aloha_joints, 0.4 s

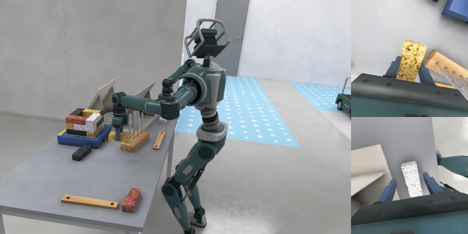R joints 92 50 -114 126 -103 71 160, 344 -181 72, 1 0 -100, -99 -15 -1, 70. L joints 102 96 -107 111 -93 86 32, 330 483 141, 0 0 -100, 29 -96 0, 45. Torso joints 406. Base. Camera -368 1624 794, 30 -88 -37, -93 -36 8
[1.783, 1.682, -1.870, 1.936, -1.627, 1.501, 0.552, 0.41, 1.610, 0.869, -1.994, 2.200, -1.801, 1.238, 2.784, 0.63, 0.406, 0.000, 0.000, 0.000]

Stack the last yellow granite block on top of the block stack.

[1.857, 1.347, -1.848, 1.655, -1.515, 1.567, 0.577, 0.32, 1.610, 0.871, -1.994, 2.201, -1.802, 1.237, 2.783, 0.63, 0.406, 0.000, 0.000, 0.000]
